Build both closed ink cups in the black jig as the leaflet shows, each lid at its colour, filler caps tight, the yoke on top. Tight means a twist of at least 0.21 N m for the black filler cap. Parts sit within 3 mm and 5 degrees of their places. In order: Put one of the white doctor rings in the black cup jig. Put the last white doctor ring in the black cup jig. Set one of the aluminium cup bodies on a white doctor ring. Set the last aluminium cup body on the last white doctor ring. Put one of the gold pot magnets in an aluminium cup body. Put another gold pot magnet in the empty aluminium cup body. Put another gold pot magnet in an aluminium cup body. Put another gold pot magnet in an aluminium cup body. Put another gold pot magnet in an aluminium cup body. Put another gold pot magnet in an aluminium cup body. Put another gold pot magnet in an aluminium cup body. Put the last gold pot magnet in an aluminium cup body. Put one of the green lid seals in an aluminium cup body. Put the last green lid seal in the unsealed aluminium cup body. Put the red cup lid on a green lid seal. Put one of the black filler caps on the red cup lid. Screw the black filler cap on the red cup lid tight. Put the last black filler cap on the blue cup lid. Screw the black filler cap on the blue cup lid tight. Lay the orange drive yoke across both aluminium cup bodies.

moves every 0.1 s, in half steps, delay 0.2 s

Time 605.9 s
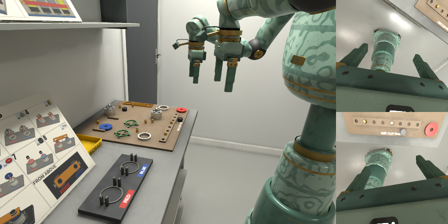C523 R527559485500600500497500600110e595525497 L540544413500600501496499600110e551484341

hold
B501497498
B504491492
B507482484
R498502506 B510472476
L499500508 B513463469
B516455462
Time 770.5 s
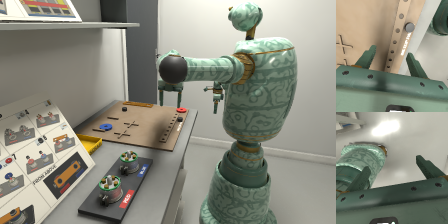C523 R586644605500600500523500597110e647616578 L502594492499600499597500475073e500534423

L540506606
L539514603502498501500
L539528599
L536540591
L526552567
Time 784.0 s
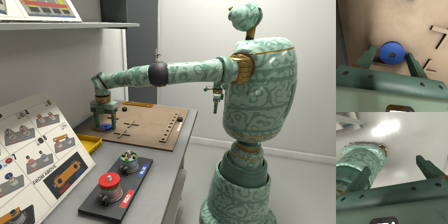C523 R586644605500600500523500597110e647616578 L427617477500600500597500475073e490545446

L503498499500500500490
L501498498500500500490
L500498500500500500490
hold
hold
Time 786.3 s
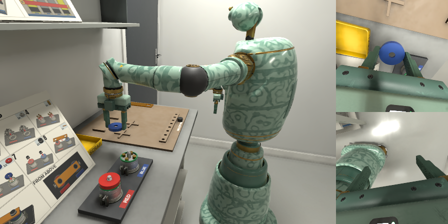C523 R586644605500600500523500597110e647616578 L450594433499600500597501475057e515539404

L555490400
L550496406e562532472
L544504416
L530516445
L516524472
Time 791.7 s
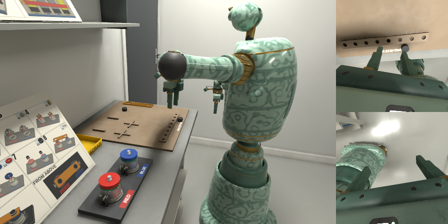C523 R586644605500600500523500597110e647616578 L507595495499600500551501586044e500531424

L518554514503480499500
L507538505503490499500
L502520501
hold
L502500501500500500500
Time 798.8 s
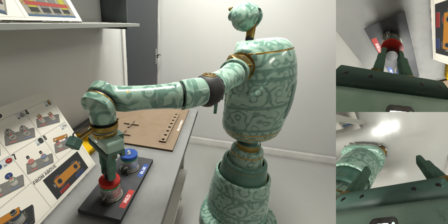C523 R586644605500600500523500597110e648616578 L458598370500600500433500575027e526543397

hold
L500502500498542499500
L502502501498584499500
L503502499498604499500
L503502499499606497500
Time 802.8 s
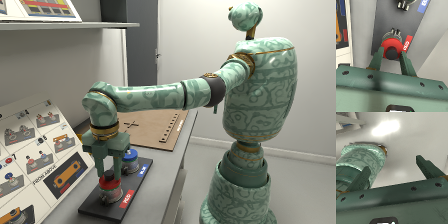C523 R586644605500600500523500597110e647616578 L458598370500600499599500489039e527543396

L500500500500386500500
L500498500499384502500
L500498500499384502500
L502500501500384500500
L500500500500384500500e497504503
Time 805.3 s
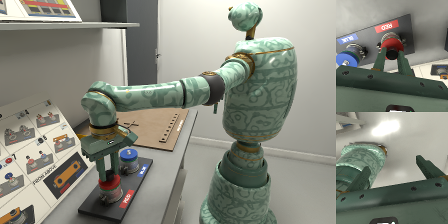C523 R586644605500600500523500597110e647616578 L458599370499600499431499428027e526542396

L500502500501612498500
L500502500501618498500
L500502500501618498500
L500502500501618498500
L501504498499618497500
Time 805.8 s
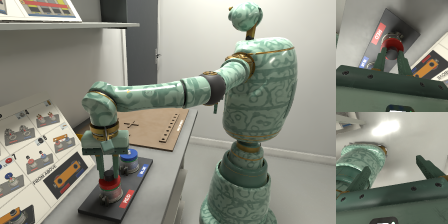C523 R586644605500600500523500597110e647616578 L458599370499600499400499502027e526542396

L501504498498618499500
L501504498498616499500
L501504498499616497500
L501504498499618497500
L500504500499618497500
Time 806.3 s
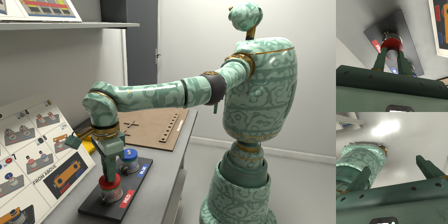C523 R586644605500600500523500597110e647616578 L458599370499600500451500587027e527542396

L500504500498618499500
L500504500498618499500
L501504498498618499500
L500504500498618499500
L500504500498618499500
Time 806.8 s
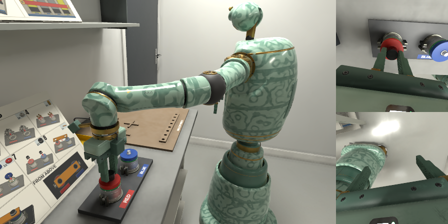C523 R586644605500600500523500597110e647616578 L458599370499600500551500586027e526542396

L500504500498616499500
L500504500498616499500e499506502
Re501500503 L500504500500618500500
L500504500500618500500
L500504500500618500500
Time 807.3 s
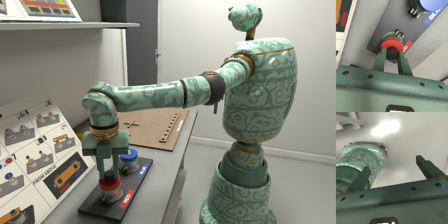C523 R586644605500600500523500597110e648616579 L458599370500600499600500500027e526542396

L500504500500618500500
Re501500498 L500504500500616500500e500508500
L502504501500616500500
L502504501500612500500
L502504501501574498500
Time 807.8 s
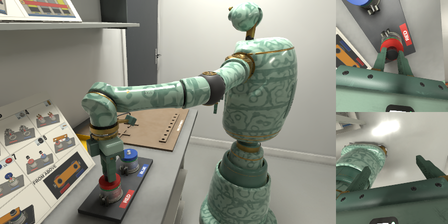C523 R586644605500600500523500597110e648616578 L458599370500600499552500415027e526542396

L503504499501528498500
hold
hold
L502504501500502500512
hold
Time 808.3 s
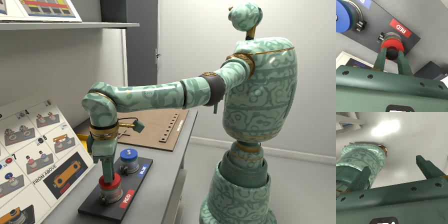C523 R586644605500600500523500597110e648616578 L458599370500600499511500401027e526543396

hold
hold
L500498500500492500500
L500498500500452500500
L502496501500410500500
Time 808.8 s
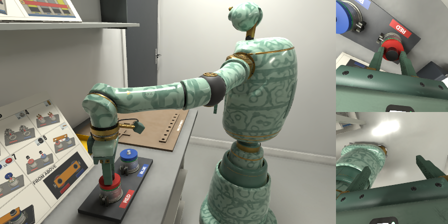C523 R586644605500600500523500597110e648616578 L458600370500600499511499401039e527543396

L502496501500390500500
L503498499500386500500
L500498500500384500500
L500498500500384500500
L500500500500384500500
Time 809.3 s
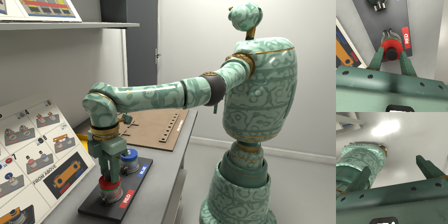C523 R586644605500600500523500597110e648616578 L459599370500600499581500441039e527542396

L500500500499384502500
L500498500500384500500
L500498500500384500500
L500498500500384500500
L500500500500384500500
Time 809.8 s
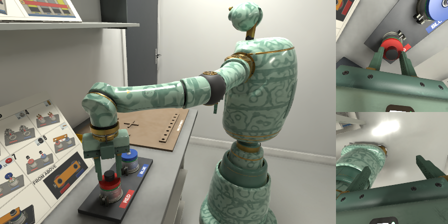C523 R586644605500600500523500597110e648616578 L458599370500600500595500530039e527542396

L500498500500384500500
L500498500500386500500
L500498500500384500500
L500500500499384502500e502504501
Re501500503 L500500500499384502500
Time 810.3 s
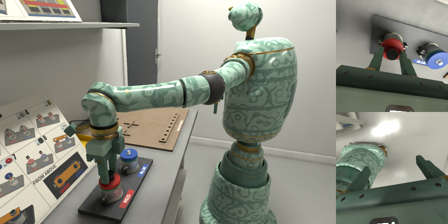C523 R586644605500600500523500597110e648616578 L458599370500600500512500599039e526542397

L500498500500384500500
L500498500500384500500
L502500501500384500500
L502500501499384502500e503504499
Re500500500 L502500501499384502500
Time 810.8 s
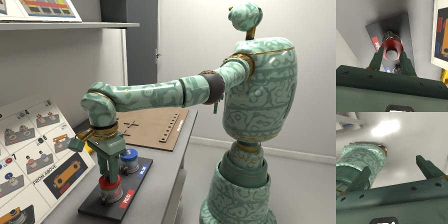C523 R586644605500600500523500597110e648616578 L458599370500600499420501560039e526542397

Re499498497 L502500501499384502500e503506499
L502498501500386500500
L502498501501382503500
L502500501500390500500
L503500499500430500500
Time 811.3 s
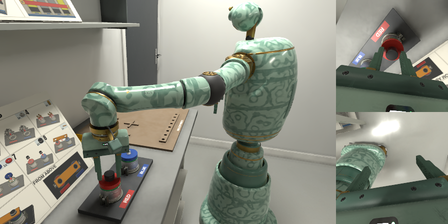C523 R586644605500600500523500597110e648616579 L458599370500600499407500462039e526542396

L500500500500472500500
hold
L500498500500502500461
hold
hold
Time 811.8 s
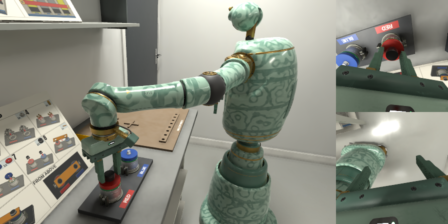C523 R586644605500600500523500597110e648616579 L458599370500600499431500427039e526542396

hold
L502500501500508500500
L500500500500546500500
L500500500500588500500
L500500500500610500500
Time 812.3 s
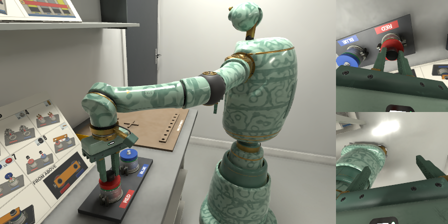C523 R586644605500600500523500597110e648616579 L458599370500600500427500432027e526542396

L500500500500616500500
L500500500500616500500
L500502500501616498500
L500502500501616498500
L500502500500616500500
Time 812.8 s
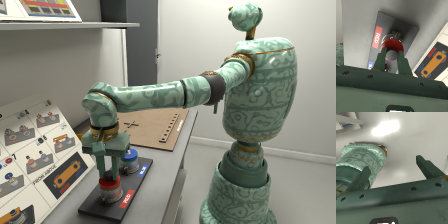C523 R586644605500600500523500597110e648616579 L458599370499600499403500523027e527542396

L500502500500616500500
L501502498499616497500
L501502498499616497500
L503502499500616500500
L503502499500616500500
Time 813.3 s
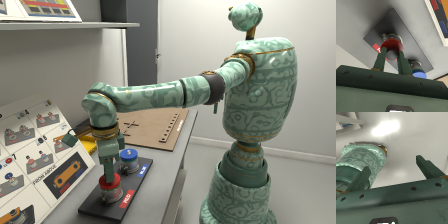C523 R586644605500600500523500597110e648616579 L458599370500600500471500596027e526542397

L503502499498616499500
L503504499499616497500
Re498500499 L503504499499616497500e500508500
L503504499498616499500
L503504499500618500500
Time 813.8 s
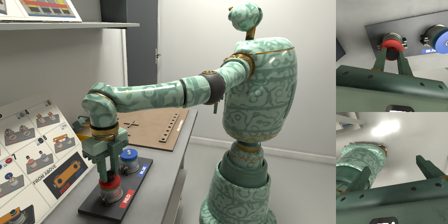C523 R586644605500600500523500597110e648616579 L458599371500600500568500574027e526542396

L503504499498618499500
L503504499498614499500
L503504499501614498500
L503504499501616498500
L503504499500616500500
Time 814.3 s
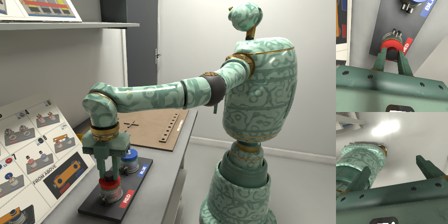C523 R586644605500600500523500597110e648616578 L458599370499600499598501479027e527543396

L503504499500616500500
L503504499499616497500
L503504499499608497500
L503504499500570500500
L503504499500528500500
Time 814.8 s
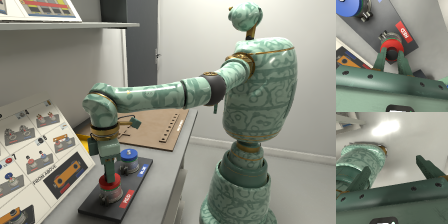C523 R586644605500600500523500597110e648616578 L458599370500600500541500409027e527542396

hold
hold
L503504499501498498512
hold
hold
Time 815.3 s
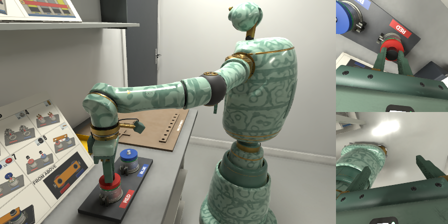C523 R586644605500600500523500597110e648616578 L459599370499600499510500401027e527542396

hold
L500498500499492502500
L500498500499456502500
L500498500500416500500
L500496500500394500500
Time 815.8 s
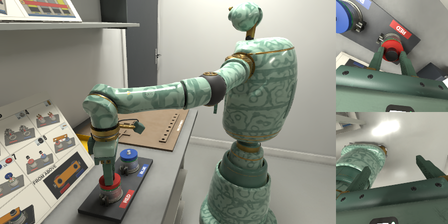C523 R586644605500600500523500597110e648616578 L459600370499600499516500401039e527542396

L500496500500390500500
L500498500500388500500
L500498500500390500500
L499498502500390500500
L500498500500390500500
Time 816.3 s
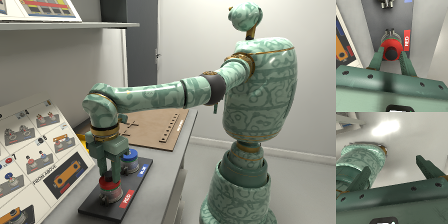C523 R586644605500600500523500597110e648616578 L459600370500600500589500455039e527542396

L500500500500388500500
L500500500500390500500
L499498502500390500500
L500498500500390500500
L500498500500388500500
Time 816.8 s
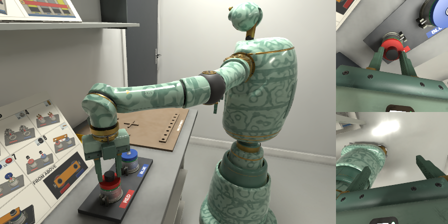C523 R586644605500600500523500597110e648616578 L458600370500600500586500550039e526542396

L500500500500390500500
L500500500500390500500
L500500500500390500500
L500498500500388500500
L500498500500388500500
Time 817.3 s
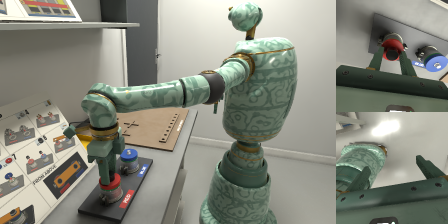C523 R586644605500600500523500597110e648616578 L458600370500600500505500600039e526541397

L500498500499390502500
L502500501499390502500
L503500499500390500500
Re498500499 L502498501500390500500e500508500
L502500501500390500500
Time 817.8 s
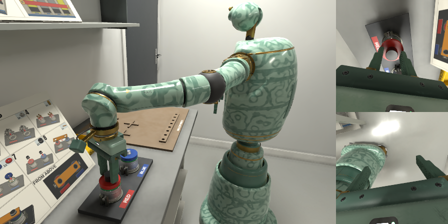C523 R586644605500600500523500597110e648616578 L458600370500600499419500559039e526541396

L501498503499386502500
L503500499500386500500
L502500501500396500500
L500500500500434500500
L500498500499474502500
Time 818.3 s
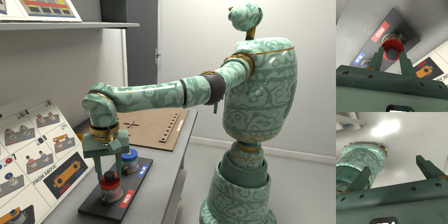C523 R586644605500600500523500597110e647616578 L459599370500600500407500464039e526542396

hold
L502500501500500500461
hold
hold
hold
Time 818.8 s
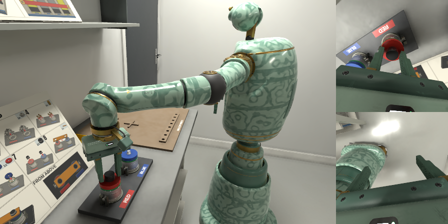C523 R586644605500600500523500597110e647616578 L458600370500600499416499446027e527542396

L500500500500508500500
L500500500500544500500
L500500500500584500500
L500500500500606500500
L500500500500610500500
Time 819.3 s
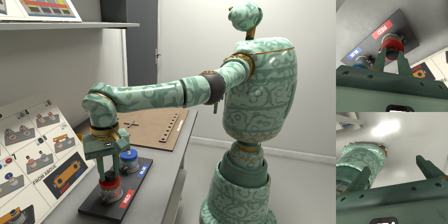C523 R586644605500600500523500597110e647616578 L458600370500600499407500464027e526542396

L498500499500610500500
L498502499501610498500
L500502500501610498500
L500502500500610500500
L501502498500610500500
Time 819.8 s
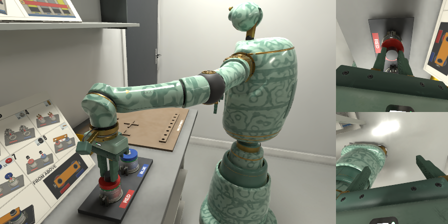C523 R586644605500600500523500597110e647616578 L458600370500600499418500558027e526542397

L500502500501612498500
L500504500501612498500
L500504500498610499500
L502504501500610500500
L503504499500610500500
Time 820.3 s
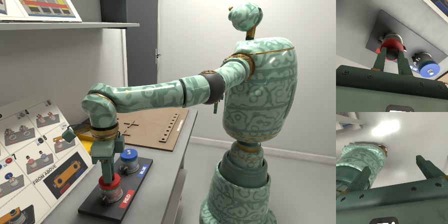C523 R586644605500600500523500597110e647616578 L458600370500600500504500600027e526541397

L502504501499610497500
L502504501499610497500
L502504501501612498500
L502504501500612500500
Re502500501 L503504499500610500500e503508499
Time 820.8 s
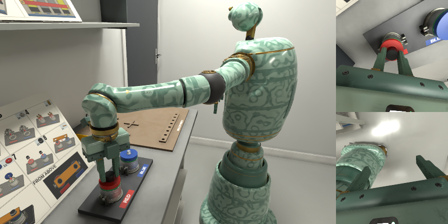C523 R586644605500600500523500597110e647616578 L458600370500600499586500552027e526541396

L503504499501610498500
L502504501501612498500
L502504501500612500500
L503504499501610498500
L504504500501602498500
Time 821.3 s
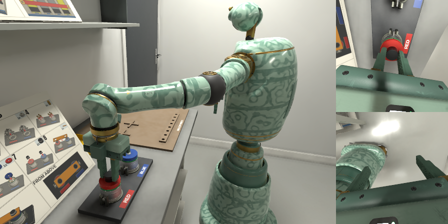C523 R586644605500600500523500597110e648616578 L458600370499600499590500456027e527542396

L503504499498568499500
hold
hold
hold
L503502499501502498516
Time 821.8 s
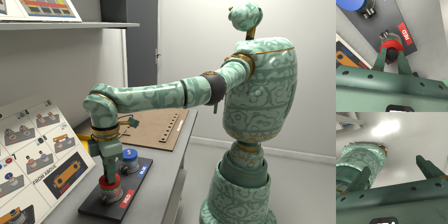C523 R586644605500600500523500597110e648616578 L458600371499600499551500414027e527542396

hold
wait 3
L500500500
hold
hold
hold
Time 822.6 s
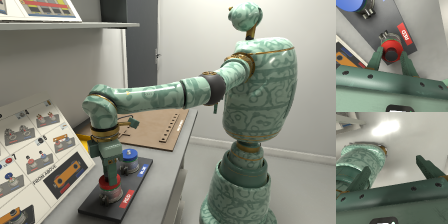C523 R586644605500600500523500597110e648616578 L459600370500600499550499414043e527542396

L500482500
L500464506
L498456532499494502500
L494462560500486500500
L489476589500482500500
L485490607501480498500
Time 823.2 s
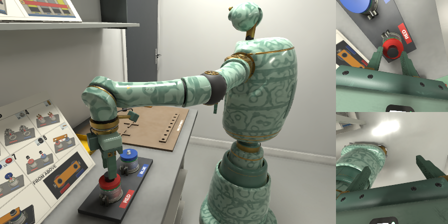C523 R586644605500600500523500597110e648616578 L458595373500600499552499414043e528542396

L487498614501478498500
L487500614503478499500
L487500614502480501500
L487502614502480501500
L486502616503480499500
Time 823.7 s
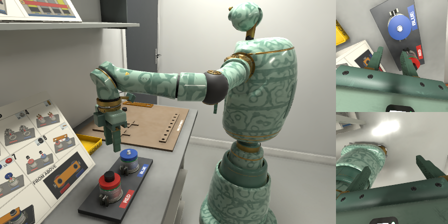C523 R586644605500600500523500597110e648616578 L455592399500600499566499425043e528541396

L486500616503480499500
L487500614500480500500
L488500612500478500500e454494533
L488500612500478500500e451490540
L485500613502480501500
